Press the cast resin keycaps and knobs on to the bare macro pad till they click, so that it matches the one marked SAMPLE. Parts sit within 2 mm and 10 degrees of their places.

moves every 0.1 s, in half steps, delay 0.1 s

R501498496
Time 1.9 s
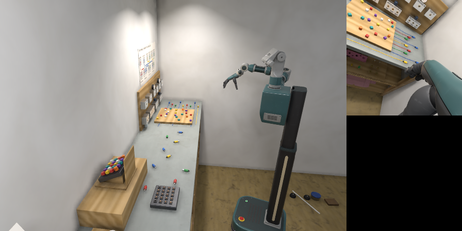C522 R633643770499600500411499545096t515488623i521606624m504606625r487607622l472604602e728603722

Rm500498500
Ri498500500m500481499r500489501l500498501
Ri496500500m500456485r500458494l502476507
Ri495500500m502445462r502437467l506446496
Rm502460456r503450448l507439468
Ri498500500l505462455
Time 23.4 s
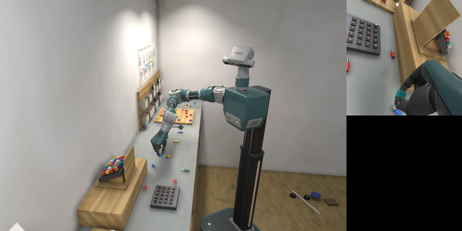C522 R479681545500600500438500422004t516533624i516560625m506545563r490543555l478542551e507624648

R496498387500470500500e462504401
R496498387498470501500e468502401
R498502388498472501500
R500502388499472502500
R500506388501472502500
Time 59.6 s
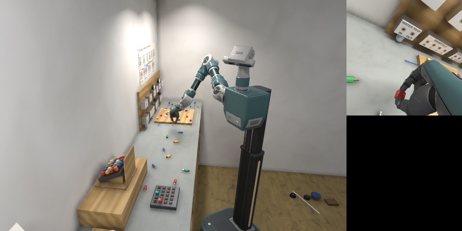C522 R502686676501600500415500552004t516534624i516561625m507545562r490543556l478542551e569571682

R470500384501464502500e459524503
R472500385501462502500
R474498385498462501500
R476498384498464501500
R476498384500464500500
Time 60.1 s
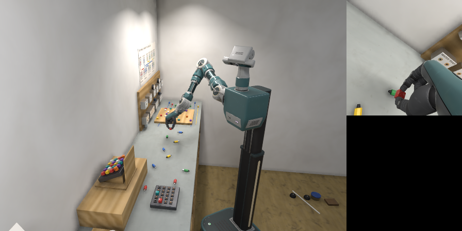C522 R494686646500600500402500521004t516534624i516561625m507545562r490543556l478542551e559578683

R478500384500464500500
R478500384498462501500
R482498383498462501500
R484498382501464502500
R486498383501464502500
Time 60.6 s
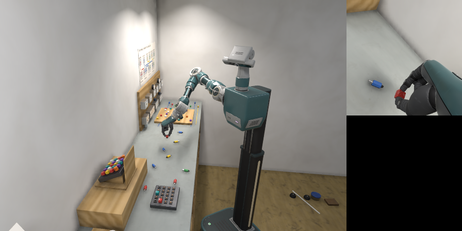C522 R488686616500600500401500487004t516534624i516561625m507545562r490543556l478542551e547595684

R488498383498464501500
R490498382498462501500
R492498382500462500500
R494498381501464502500
R498498382499464502500
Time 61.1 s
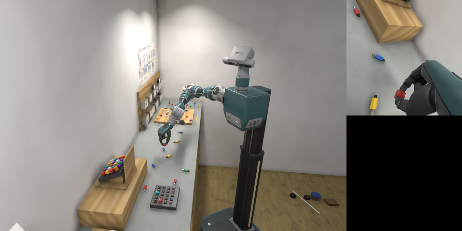C522 R484686585501600500410501456004t516534624i516561625m507545562r490543556l478542551e533624676

R503500383500462500500e448570425
R505498382500462500500e446556419
R509498381499464502500
R511498383499464502500
R515498384500464500500
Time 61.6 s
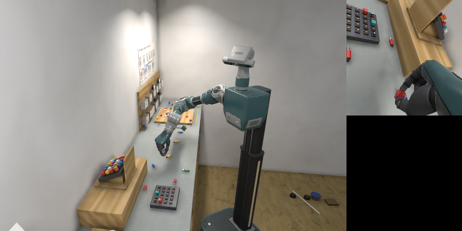C522 R485686554500600500430500429004t516534624i516561625m507545562r490543556l478542551e519643655

R515498384500464500500
R520502384500464500500
R522504384498462501500
R526510385498462501500
R528514391498464501500
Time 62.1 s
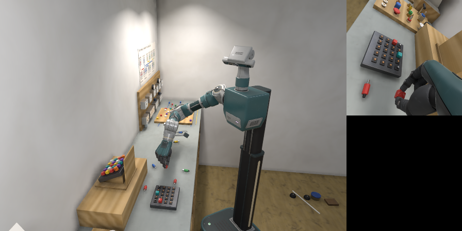C522 R489687524501600500458501409004t516534624i516561625m507545562r490543556l478542551e509651629

R528518407499470502500
R524522429499476502500
R515522456498484501500
R507518479500490500500
R504510493e498496494
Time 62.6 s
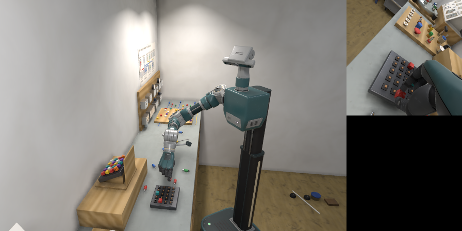C522 R493692505500600500479500402004t516534624i516561625m507545562r490543556l478542551e507654610

hold
hold
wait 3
R502500501
R502502501
hold
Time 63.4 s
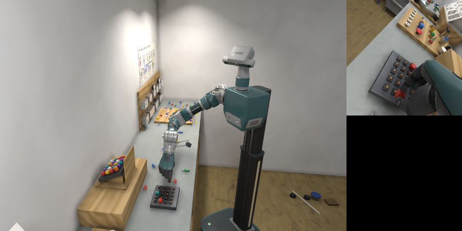C522 R494693504500600500480500402004t516534624i516561625m507545562r490543556l478542551e507653609

Rt501516494
hold
hold
B503505500
B509516500
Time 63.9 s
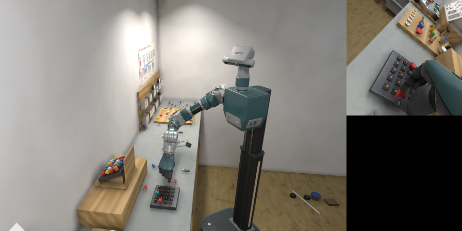C522 R494694504500600500480500402004t516534624i516561625m507545562r490543556l478542551e507653609

B516529500
B521536500
R502500493 B519534500
B512522500
hold
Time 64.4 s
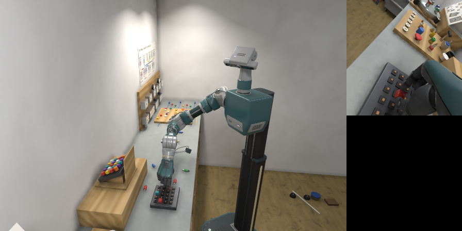C522 R492694488500600501480501402004t516534624i516561625m507545562r490543556l478542551e506653593

hold
hold
hold
hold
hold
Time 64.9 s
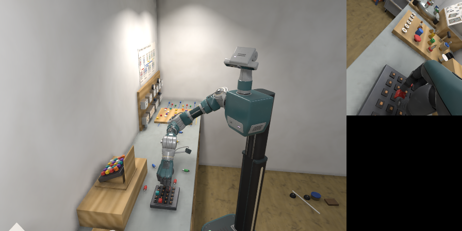C522 R492693488500600500480500402004t516534624i516561625m507545562r490543556l478542551e506653592

hold
hold
hold
hold
R498520499500496500500
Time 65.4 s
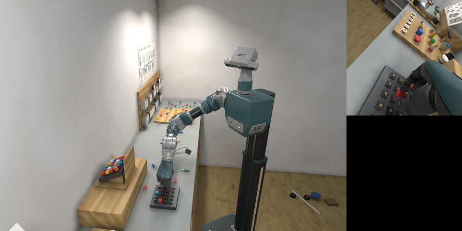C522 R492693487500600500480500402004t516534624i516561625m507545562r490543556l478542551e506653592

R493538498500492500500
R496534499
R499516498
R502508499
R504508499
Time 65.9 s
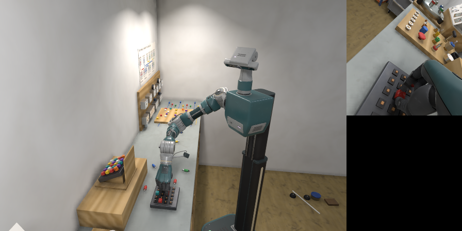C522 R491699487500600500484500401004t516534624i516561625m507545562r490543556l478542551e507655592

R504508499
R504510499
R502508499
hold
R501500498
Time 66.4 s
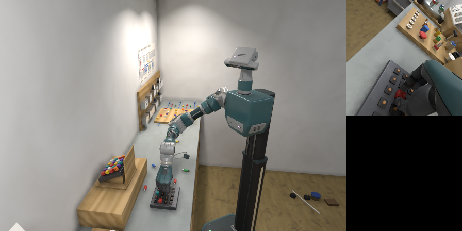C522 R491701487500600500484500401004t515533624i516560625m507545562r490543556l478542551e507656592

R502496499
R502494499
hold
hold
Rt501509498i501492498
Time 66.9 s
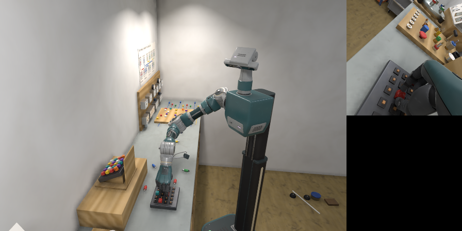C522 R491701487500600500484500401005t516533624i516561625m507545562r490543556l478542551e507655592

Rt499500500i500499500
Rt500499500i500501500
Rt500499500i500501500
Rt500499499i500502499
R504500499t500498500
Rt500498500i500502500
Rm500500502r500499502l500499501
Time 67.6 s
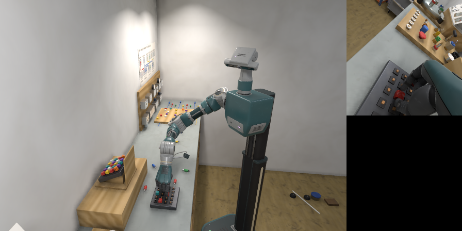C522 R491700487500600500483500401009t515530624i516563625m507545562r490543556l478542551e507655592

R504494499t500499500m500498507r500496504l500500503
R502484499t500499500i500501500m500499508r500499505l500499503
R500468508500504500500m500500505r500499503l501498506
R499456527500510500500t500499500i499501500m500501504r500501504
R496450553500518500500l500500503
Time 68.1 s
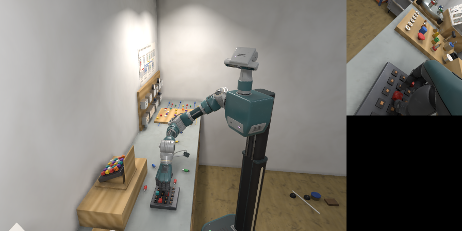C522 R491697488500600500483500402011t515529624i516566625m507544570r490541561l478540555e507654592

R492456583500526500500r500500503l500500502
R492466604500528500500m500500502r500500502
R494476612500528500500
R496486611502528499500r500499501
R496494611502530499500m499500501r500499501e531472604
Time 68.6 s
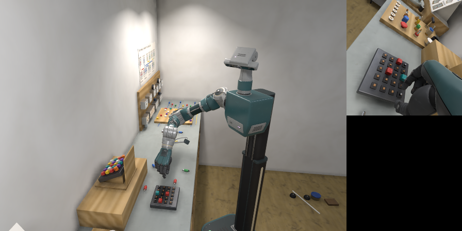C522 R488687510500600499462499407012t515528624i515566625m507544573r490541565l478539559e508651613

R498498611502528499500e535464604
R500500612500528500500r500500501
R504500613500528500500
R504500613502528499500
R506500612502528499500
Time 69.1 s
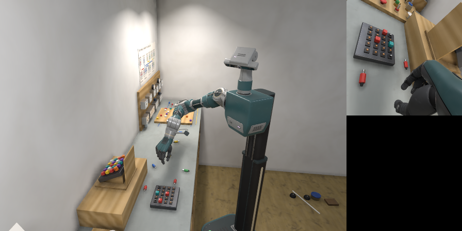C522 R488686539500600499439499420012t515528624i515566625m506544574r490540566l478539559e519642640

R508500612502530499500
R511500613500530500500
R513500613500528500500
R515500612500528500500
R514500610502528499500
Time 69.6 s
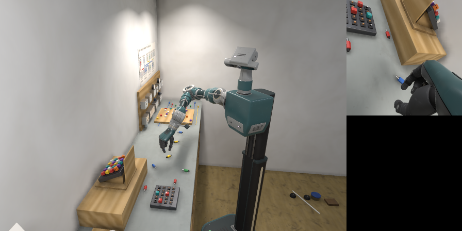C522 R490686570499600500421499439012t515528624i515566625m506544574r490540566l478539559e535619661

R516500610501528498500
R518498611499528498500e560390513
R519498613500530500500e562406508
R519498613500530500500
R522500610502528499500
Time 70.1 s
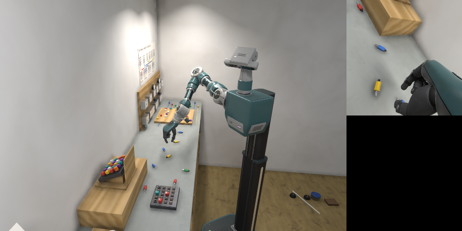C522 R493686599500600500408500461012t515528624i515566625m506544574r490540566l478539559e549589667

R522500610502528499500
R524500610500528500500
R525500611500530500500
R524500610500530500500
R526500609502528499500
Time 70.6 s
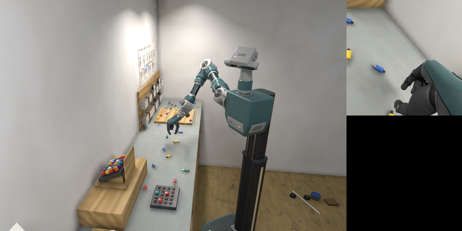C522 R499686629500600499401500487012t515528624i515566625m506544574r490540566l478539559e566577667

R528500608502528499500
R528500608502528499500
R528500608500528500500
R528500608500528500500
R530500608502530499500
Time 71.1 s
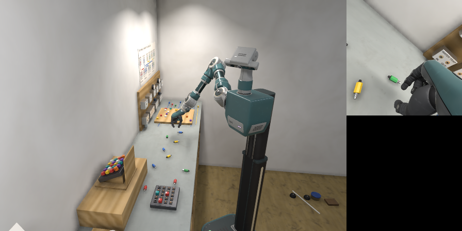C522 R506686658500600500401500512012t515528624i515566625m506544574r490540566l478539559e581574667

R530500608502530499500
R530500608502528499500
R530498608500528500500
R532498607502528499500
R532498607502528499500
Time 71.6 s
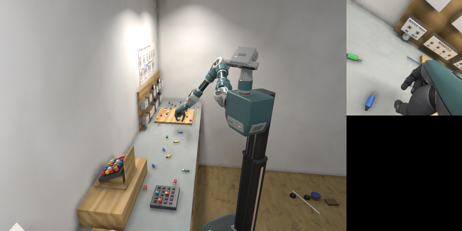C522 R515686687499600500407500538012t515528624i515566625m506544574r490540566l478539559e587574666

R534500607502530499500
R534500607500530500500
R531502605500528500500
R532504607502528499500
R533510605501530498500
